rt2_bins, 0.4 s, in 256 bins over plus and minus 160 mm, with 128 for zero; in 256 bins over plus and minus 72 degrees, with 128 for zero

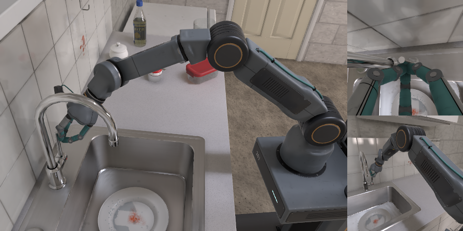R 827 -41 141, 62 16 -77, -54 -62 -57, 0, tips 0 -4 145, 4 5 146, -6 4 146. Camera 613 648 820, -12 -75 -66, -99 11 6

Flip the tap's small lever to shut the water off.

0 77 127 144 128 128 128 214 128 91 148 168 150 160 90 150 158
